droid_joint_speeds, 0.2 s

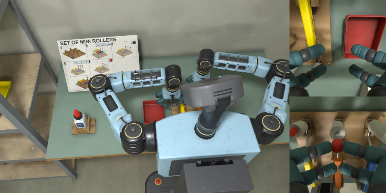R joints 91 37 -93 109 -90 87 -18, 428 -96 964, 0 0 -100, 0 -100 0, 11, tips 19 -14 108, 19 13 108, -19 9 105, -19 -9 105. L joints 84 34 -82 127 89 -97 2, 331 62 986, 0 0 -100, 0 100 0, 35, tips 19 26 110, 19 -25 110, -19 -25 110, -19 26 110. Torso joints 706. Base. Camera -270 203 1992, 54 -2 -84, -7 -100 -2

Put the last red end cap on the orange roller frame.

[-0.10, 0.00, -0.06, -0.02, -0.11, -0.11, -0.01, 1.00, 0.000, 0.000, 0.000, 0.000, 0.000, 0.000, 0.000, 0.000, 0.000, 0.000, 0.000, 0.000, 0.00, 0.00, 0.00, 0.00, 0.00, 0.00, 0.00, 0.69, 0.000, 0.000, 0.000, 0.000, 0.000, 0.000, 0.000, 0.000, 0.000, 0.000, 0.000, 0.000, 0.000, 0.000, 0.000, 0.00]
